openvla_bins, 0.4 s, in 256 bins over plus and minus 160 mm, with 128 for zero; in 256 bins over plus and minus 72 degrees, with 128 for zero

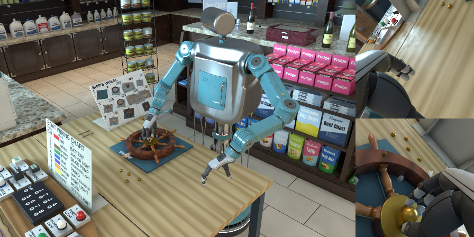R -153 109 1783, 2 89 46, -63 37 -68, 20, tips 11 29 124, 26 64 125, 3 63 124. L 168 261 1362, 3 88 47, 97 -14 20, 96, tips 15 11 123, 21 -104 125, 4 -104 125. Base. Camera 991, -3 -88 -47

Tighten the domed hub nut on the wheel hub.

128 128 129 129 130 129 16 130 135 122 128 122 125 128 124 127 128 128 128 128 128 128 255 128 128 128 128 128 128 128 128 128 128 128 128
